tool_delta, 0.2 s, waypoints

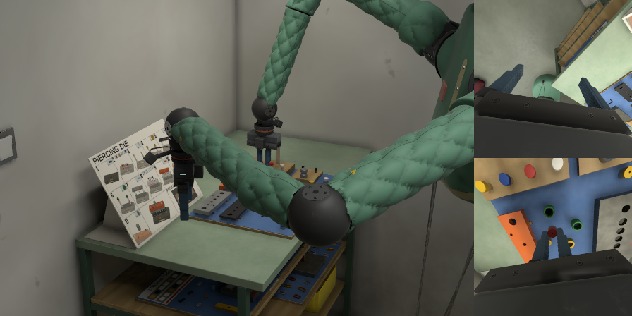R 90 870 2222, 0 100 0, 91 0 -42, 16. L -130 713 1551, 0 100 0, 0 0 100, 110. Base. Camera 960, 0 35 94, 100 0 0

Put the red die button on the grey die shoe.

R473544498500500500484 L499501499500500500500 B500500500
